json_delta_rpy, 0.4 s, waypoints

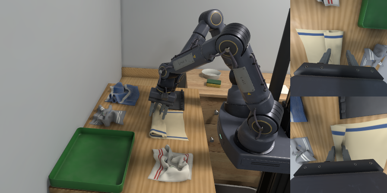R 489 -49 34, 34 0 -94, -94 0 -34, 22. L 479 74 87, 18 0 -98, 98 -1 18, 50. Base. Camera 418 1105 706, 10 -88 -46, -99 -13 2

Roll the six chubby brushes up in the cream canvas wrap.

{"right": {"position": {"x": 1.4, "y": 0.1, "z": 0.9}, "rotation": {"roll": -0.2, "pitch": -8.5, "yaw": -0.4}, "grip": 0.18}, "left": {"position": {"x": 8.0, "y": 0.6, "z": 0.8}, "rotation": {"roll": -0.1, "pitch": 8.9, "yaw": -0.1}}, "base": {"forward": 0.0, "left": 0.1, "turn_left": 0.0}}
